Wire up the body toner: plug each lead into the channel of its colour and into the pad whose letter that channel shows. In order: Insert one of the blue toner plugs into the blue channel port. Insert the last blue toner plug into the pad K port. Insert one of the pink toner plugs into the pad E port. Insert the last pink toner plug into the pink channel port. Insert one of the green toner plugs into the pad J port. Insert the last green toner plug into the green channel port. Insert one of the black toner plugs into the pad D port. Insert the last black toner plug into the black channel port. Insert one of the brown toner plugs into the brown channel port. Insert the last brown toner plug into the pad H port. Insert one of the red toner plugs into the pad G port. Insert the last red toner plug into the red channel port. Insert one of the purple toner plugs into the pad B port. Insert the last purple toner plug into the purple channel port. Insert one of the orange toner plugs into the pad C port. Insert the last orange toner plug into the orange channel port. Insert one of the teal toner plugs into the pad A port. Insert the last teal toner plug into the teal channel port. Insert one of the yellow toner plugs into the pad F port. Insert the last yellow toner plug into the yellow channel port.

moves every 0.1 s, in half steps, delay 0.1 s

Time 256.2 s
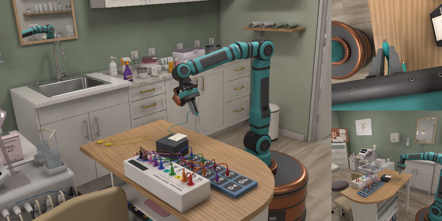C519 R536651669527592472428500431012

R580440393523460531500
R579440392521460532500
R579440391520462533500
R578438390518462534500
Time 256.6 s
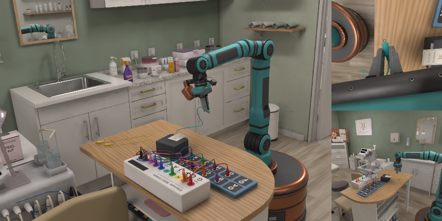C519 R548642653515598490445500417012

R578438389516462535500
R576438387514460535500
R576438388512460536500
R575438386510460537500
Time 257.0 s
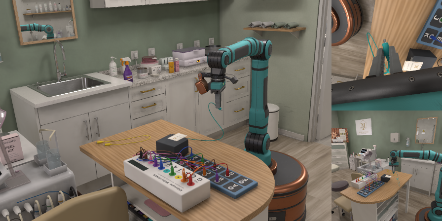C519 R561632633495600502466500406012

R576436386509460539500
R576436386507462540500
R574436381505462540500
R573438379501460540500
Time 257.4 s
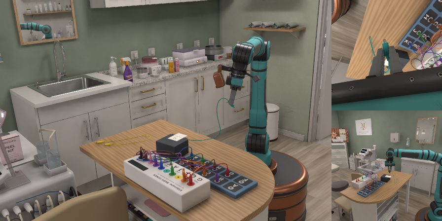C519 R573622615473596504486501401012

R566448372499458540500
R554462365497458542500
R534484356494458542500
R514508351494460542500
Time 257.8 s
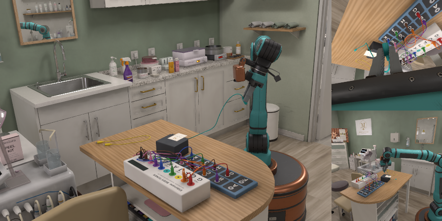C519 R583615594453588496508500400012

R490534354492462539500
R470554363490466535500
R451572375489470530500
R440582383489474526500
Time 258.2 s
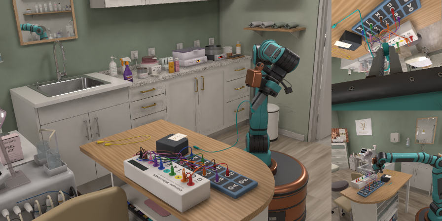C519 R581620572438576483528501404012

R435592390490476524500
R436598397490478522500
R438606406490480520500
R444612416490482518500
